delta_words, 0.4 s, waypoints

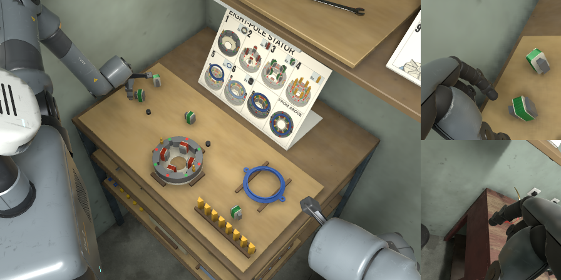R 252 706 240, 0 100 0, 95 0 31, 71, tips 17 -13 122, 29 105 124, 6 44 75, -13 40 67. L -278 1112 991, 0 100 -1, 20 -1 -98, 29, tips 17 -15 124, 26 -78 125, 6 -43 74, -13 -41 66. Base. Camera 1200, 0 82 57, 100 1 0

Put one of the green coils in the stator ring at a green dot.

R right 0t500500500i500500500m500500500r500500500 L right 20 down 11 away 15 cw 1 close 7t500495500i500505500m500500499r500500499 B500500500
